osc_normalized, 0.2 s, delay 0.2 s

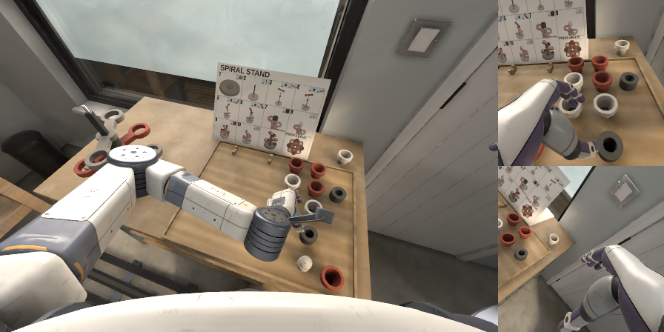R 304 -450 349, 0 0 -100, 100 0 0, 96, tips 15 -12 123, 21 106 124, 4 106 125, -13 107 122, -28 104 102. L 347 -140 89, 1 -50 -87, -100 -2 0, 67, tips 15 -5 124, 24 -88 125, 6 -88 125, -10 -41 66, -22 -39 60. Base. Head 0 52. Camera 125 -1 593, 62 0 -79, 0 -100 0

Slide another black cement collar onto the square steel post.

[0.000, 0.000, 0.000, 0.000, 0.000, 0.000, -1.00, 0.000, 0.000, 0.000, 0.000, 0.000, 0.000, 0.000, 0.000, 0.000, 0.000, 0.000, 0.000, 0.000, 0.000, 0.000, -0.034, -0.029, -0.005, 0.000, 0.000, 0.000, -0.41, 0.000, 0.000, 0.000, 0.000, 0.000, 0.000, 0.000, 0.000, 0.000, 0.000, 0.000, 0.000, 0.000, 0.000, 0.000, 0.000, 0.000, 0.000, 0.000, 0.000]
